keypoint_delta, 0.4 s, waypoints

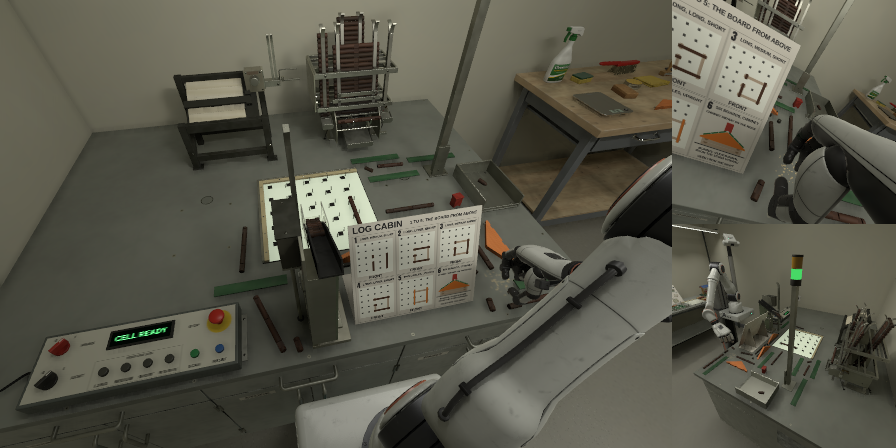R 472 747 464, -14 99 4, 0 -4 100, 12, tips 25 43 155, 25 91 157, 9 62 105, -14 57 94, -30 56 84. Base. Head -12 47. Camera 1641, 0 73 68, 100 0 0

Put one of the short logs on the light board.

R503500500498500496498500504t500500500i500500500m500501499r500500500l500500499 B500499500 E501500
